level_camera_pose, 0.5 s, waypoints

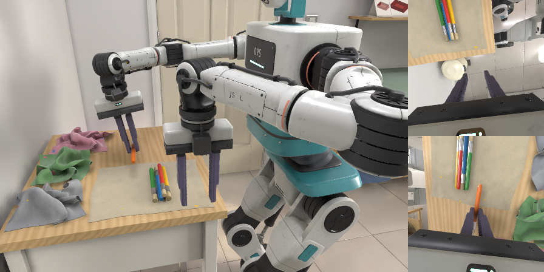R -217 411 821, 16 99 4, -97 17 -20, 13. L -11 379 525, 0 100 0, 98 0 22, 51. Base. Camera 1270, 0 41 91, 100 0 0
R446603455516599504403517480013 L497595381500600500598500522051 B500500500

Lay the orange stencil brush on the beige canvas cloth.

R461603433530595506407531479009
